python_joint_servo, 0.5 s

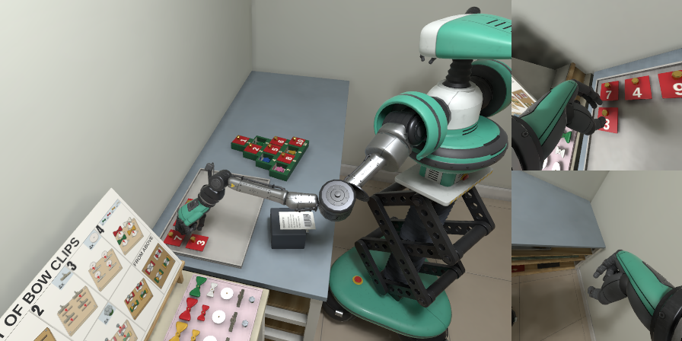R joints 20 60 37 131 73 -114 21, 363 -385 344, 0 0 -100, 100 -1 0, 10, tips 15 29 124, 15 65 126, 6 44 74, -10 40 66, -22 39 59. L joints -14 64 36 69 40 -63 42, 334 789 73, -1 -1 -100, -33 -94 1, 24, tips 15 -28 124, 23 -67 126, 7 -67 126, -10 -40 66, -22 -39 59. Torso joints 231. Base. Camera -377 1042 928, 63 -44 -64, -58 -81 0
right.servo_j([0.349, 1.040, 0.654, 2.282, 1.282, -1.992, 0.371])
right.gripper.move(0.010)
right.move_thumb(0.015, 0.029, 0.124)
right.move_index(0.015, 0.065, 0.126)
right.move_middle(0.006, 0.044, 0.074)
right.move_ring(-0.010, 0.040, 0.066)
right.move_little(-0.022, 0.039, 0.059)
left.servo_j([-0.249, 1.114, 0.629, 1.209, 0.699, -1.097, 0.729])
left.gripper.move(0.024)
left.move_thumb(0.015, -0.028, 0.124)
left.move_index(0.023, -0.067, 0.126)
left.move_middle(0.007, -0.067, 0.126)
left.move_ring(-0.010, -0.040, 0.066)
left.move_little(-0.022, -0.039, 0.059)
torso.move(0.231)
base.move(0.000, 0.000, 0.000)

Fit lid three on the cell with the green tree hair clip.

right.servo_j([0.346, 1.038, 0.654, 2.283, 1.279, -1.991, 0.370])
right.gripper.move(0.011)
right.move_little(-0.021, 0.040, 0.059)
left.servo_j([-0.231, 1.106, 0.594, 1.174, 0.695, -1.052, 0.723])
left.move_middle(0.007, -0.067, 0.125)
left.move_little(-0.021, -0.039, 0.059)
